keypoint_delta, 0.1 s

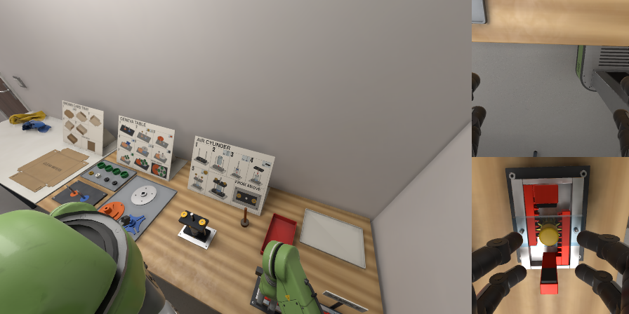R 108 714 153, 0 100 0, -40 0 -92, 50, tips 18 -33 147, 18 33 147, -18 33 147, -18 -33 146. L -360 616 203, 0 100 0, 92 0 -40, 126, tips 18 74 147, 18 -74 147, -18 -74 147, -18 74 147. Base. Camera 785, 0 66 75, 100 0 0

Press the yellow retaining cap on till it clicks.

R500487500501501503498501495t500500500i500500500m500500500r500500500 L500500500500500500500500500
